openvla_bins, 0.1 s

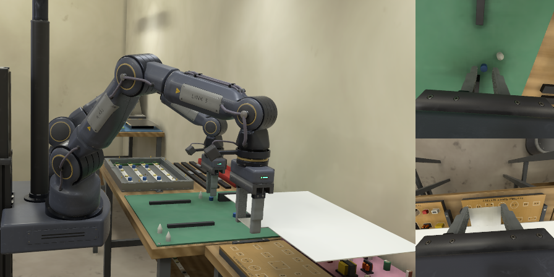R 82 170 994, -6 99 16, -35 -17 92, 59. L 13 179 1655, -6 99 15, -34 -16 93, 28. Base. Camera 465, 6 -99 -15

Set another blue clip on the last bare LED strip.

128 128 128 128 128 128 115 128 130 128 128 128 128 65 128 128 128
